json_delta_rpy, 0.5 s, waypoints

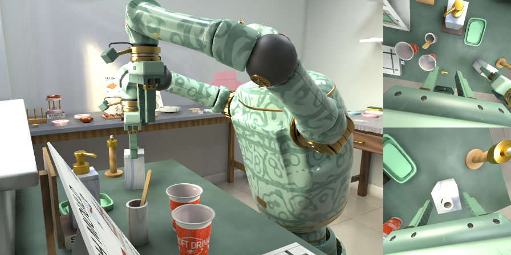R 573 -60 913, 1 -1 -100, -17 -99 1, 74. L 573 150 1052, 0 1 -100, 12 -99 -1, 40. Base. Camera 712 852 1171, -32 -92 -20, -94 33 0

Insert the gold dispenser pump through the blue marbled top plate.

{"right": {"position": {"x": 15.0, "y": -47.7, "z": 70.0}, "rotation": {"roll": 0.0, "pitch": 0.0, "yaw": -8.0}, "grip": 0.53}, "left": {"position": {"x": -0.3, "y": 0.7, "z": -0.5}, "rotation": {"roll": -0.3, "pitch": 0.0, "yaw": 0.2}}, "base": {"forward": 0.2, "left": -0.1, "turn_left": 0.0}}
